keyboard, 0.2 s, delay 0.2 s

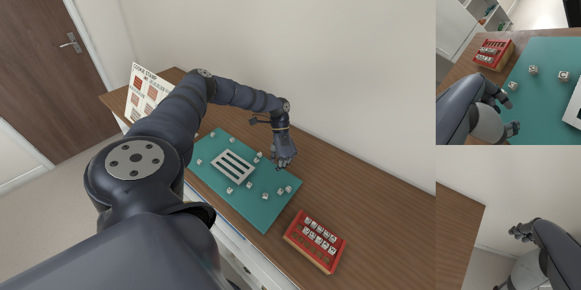R 476 180 -23, 0 100 0, 86 0 52, 96, tips 15 -12 123, 21 106 124, 4 106 125, -13 107 122, -28 104 102. L 226 577 429, 0 100 -1, -23 0 97, 9, tips 15 -30 124, 15 -65 125, 6 -43 74, -10 -40 66, -22 -39 60. Base. Head 59 47. Camera 651, 0 73 68, 100 0 0

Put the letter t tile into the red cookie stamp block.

L> a13 f6 w32 q7 x1
